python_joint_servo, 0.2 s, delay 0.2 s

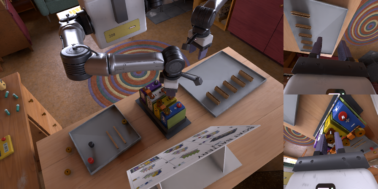R joints 103 13 -101 83 -76 84 -161, 550 1 168, -1 0 -100, 76 -65 0, 24. L joints 112 48 -103 116 -76 87 -19, 457 206 208, 0 0 -100, -100 -9 0, 47. Torso joints 478. Base. Camera 954 -295 799, -57 23 -79, 48 87 -10
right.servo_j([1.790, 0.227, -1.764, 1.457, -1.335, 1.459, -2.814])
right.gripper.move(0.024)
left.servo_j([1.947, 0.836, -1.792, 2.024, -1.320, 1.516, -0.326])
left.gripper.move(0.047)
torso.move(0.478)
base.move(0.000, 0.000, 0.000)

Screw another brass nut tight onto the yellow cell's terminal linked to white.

right.servo_j([1.785, 0.231, -1.763, 1.460, -1.341, 1.451, -2.822])
right.gripper.move(0.000)
